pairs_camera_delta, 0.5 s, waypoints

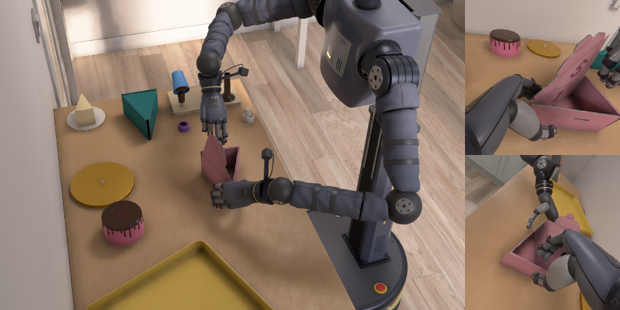R -39 -55 1863, 0 79 61, 15 60 -78, 29, tips 15 24 125, 24 69 125, 6 69 125, -10 40 64, -22 40 58. L -7 92 1803, -16 -1 99, 98 -14 16, 59, tips 15 -10 125, 21 -84 125, 4 -84 126, -13 -94 122, -28 -101 104. Base. Camera 2167, 0 -75 -66

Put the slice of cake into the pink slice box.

R: position x=-104 y=-60 z=+11 rotation rx=+4.9 ry=+9.4 rz=+16.7 thumb thumb_x=+0 thumb_y=+0 thumb_z=+0 index index_x=+0 index_y=+0 index_z=+0 middle middle_x=+0 middle_y=+0 middle_z=+0 ring ring_x=+0 ring_y=+0 ring_z=+2 little little_x=+1 little_y=-1 little_z=+2 | L: position x=-5 y=-10 z=+12 rotation rx=+0.0 ry=+2.9 rz=+2.6 grip=-1 thumb thumb_x=+0 thumb_y=+0 thumb_z=+0 index index_x=+1 index_y=+0 index_z=+0 middle middle_x=+0 middle_y=+0 middle_z=+0 ring ring_x=+0 ring_y=+10 ring_z=+0 little little_x=+0 little_y=+10 little_z=+4 | base forward=+0 left=+0 turn_left=+0.0
